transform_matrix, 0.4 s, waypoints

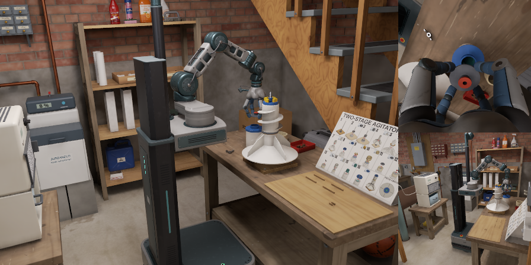R 482 182 192, 0 0 -100, 99 -13 0, 63, tips 0 -41 157, 41 0 157, 0 41 157, -41 0 157. Base. Camera -532 -1426 712, 36 88 -31, 92 -39 -5
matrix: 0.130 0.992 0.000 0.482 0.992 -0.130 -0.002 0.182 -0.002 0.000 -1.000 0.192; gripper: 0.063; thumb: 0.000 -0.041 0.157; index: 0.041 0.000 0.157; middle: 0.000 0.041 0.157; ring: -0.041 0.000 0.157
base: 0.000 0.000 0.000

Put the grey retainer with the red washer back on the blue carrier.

matrix: 0.130 0.992 -0.003 0.471 0.992 -0.130 -0.002 0.105 -0.003 -0.002 -1.000 0.315; gripper: 0.048; thumb: 0.000 -0.033 0.155; index: 0.029 0.000 0.154; middle: 0.000 0.028 0.154; ring: -0.030 0.000 0.154
